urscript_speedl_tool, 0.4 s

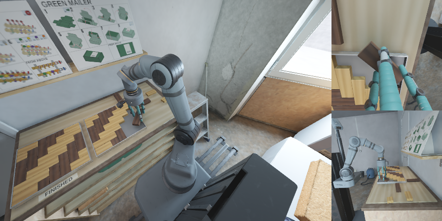R -175 573 463, 1 100 1, 100 0 -10, 63. Base. Camera 658, 0 75 66, 100 0 0

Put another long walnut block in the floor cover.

speedl(in_tool([-0.059, -0.070, 0.000, 0.01, 0.01, -0.70]), a=5)
rq_move(147)
set_base([0.000, 0.000, 0.000])
